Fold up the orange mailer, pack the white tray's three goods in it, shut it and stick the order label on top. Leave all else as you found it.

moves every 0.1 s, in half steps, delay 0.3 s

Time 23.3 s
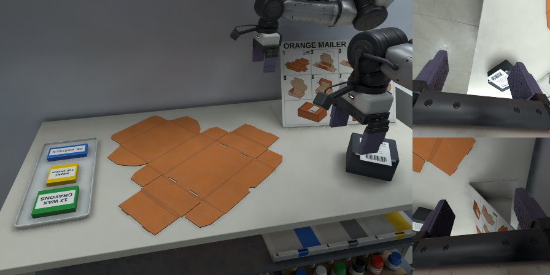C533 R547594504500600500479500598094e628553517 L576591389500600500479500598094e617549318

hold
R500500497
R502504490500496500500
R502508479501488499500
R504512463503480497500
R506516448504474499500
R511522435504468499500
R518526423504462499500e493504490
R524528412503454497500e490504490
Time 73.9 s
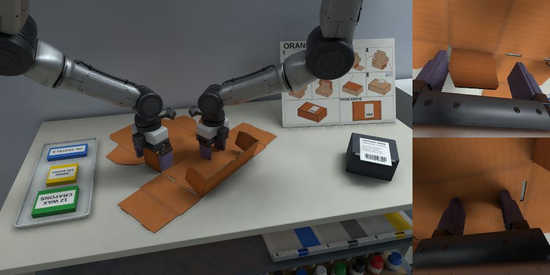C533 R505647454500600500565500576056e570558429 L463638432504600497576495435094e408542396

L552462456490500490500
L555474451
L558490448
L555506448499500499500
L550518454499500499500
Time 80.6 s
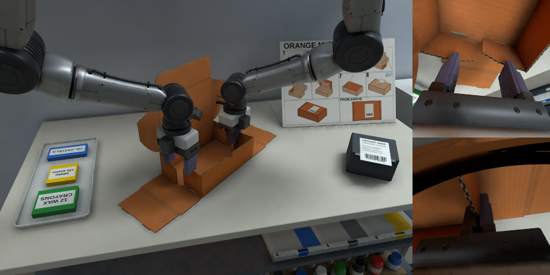C533 R522641461500600500566500575003e587555432 L482628413500600500581500441063e413547389

L440500433500408500460e464488397
R500500500496500504500 L441502434500408497467e467482394
R501500501491500508500 L443506436503410492500e468474393
R503500503488500511500 L448516442512414481500e468464390
R503500506487500512500 L454524448522422468500e471456390
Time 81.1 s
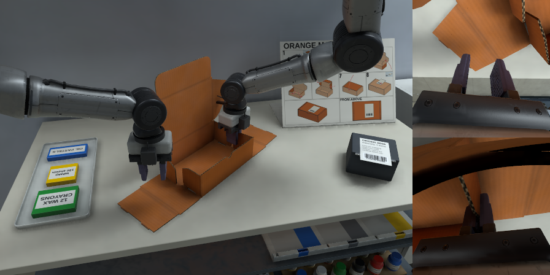C533 R521641460500600499566500575003e587555432 L467625398500600500599500512030e402545366

R501500504488500511500 L463532458534442457500e481456400
R501500501491500508500 L470538468543464452500
R500500500494500505500 L485540484547482453500
L500542497548494455540
L518528513535500470540
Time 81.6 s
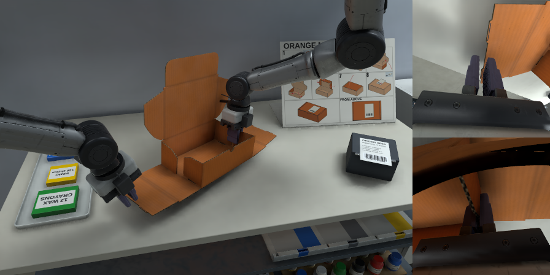C533 R522641461491599489565514574003e589553434 L455631384522594525565467568010e395536337

L529508525516500488540
R500502500503500497500 L529490536506500497540
R499502499509500492500 L525480529503500497540
R493500493512500489500 L525470529504500496540
R492500488512500489500 L533466538506500495532
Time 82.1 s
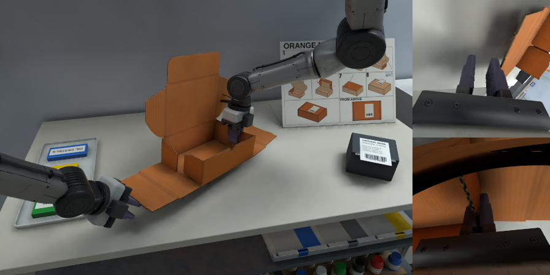C533 R522641461490599488565515574003e589553434 L457637386543574551548433557025e405538324

R495500491509500492500 L539468548504500496500
R496500496504500496500 L546470552
R500502500504500496500 L548474554
L545482551
R499502499501500499500 L539486548
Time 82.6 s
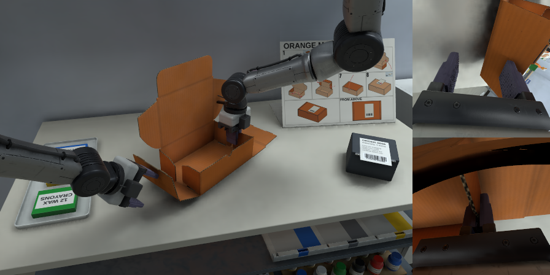C533 R521641460498600498566503575003e587554432 L465630396546571554546430554069e405539327

L541486547e510520540
L540490545e511520541
L538496544
L534506539499500501500
L531516536494500505496
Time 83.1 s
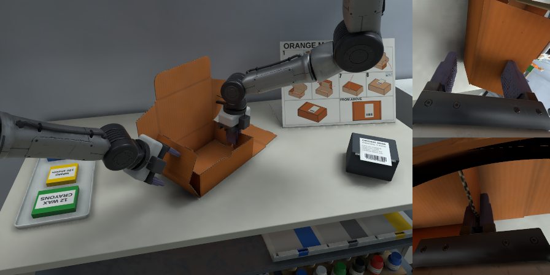C533 R521641461500600500566500575003e587555432 L477625409546571554546429554070e407544337

L523524528485500514500
L514530517477500522487
L505534509469500526500
L501536504465500530477e519514567
L497534497465500530500e522512562
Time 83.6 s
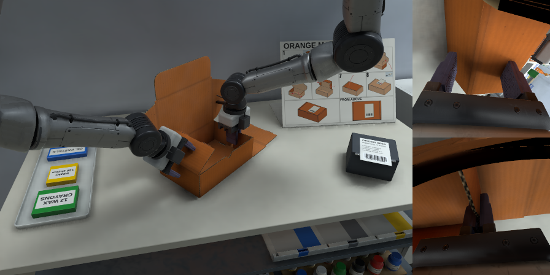C533 R521641461500600500566500575003e587555432 L485628419541577548550437559070e412550349

L496532496467500529490
L496530496467500529490
L497528497465500530484
L497524494468500527500
L499518496474498525490
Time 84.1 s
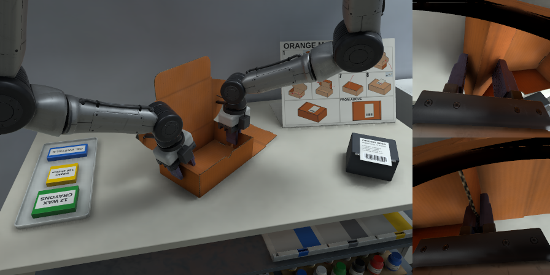C533 R521641461500600500566500575003e587555432 L485636419518596521563472573037e418554364

L496514493478498521500
L493514490481498518490
L492514488484498512490
L493514490487498509490
L492512488490498507500
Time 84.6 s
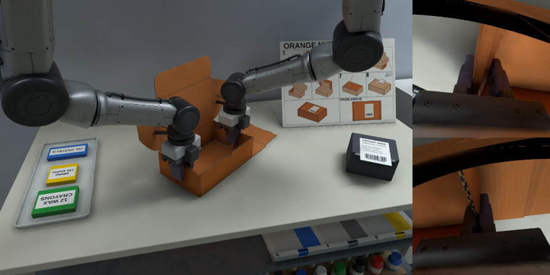C533 R521641461500600500566500575003e587554432 L484639418497600497566504575025e427556374

L491510487491498505500e501500507
L491508487496498504500e496498504
L491506487497498503490
L489504488499498499490
L490502490500498497490
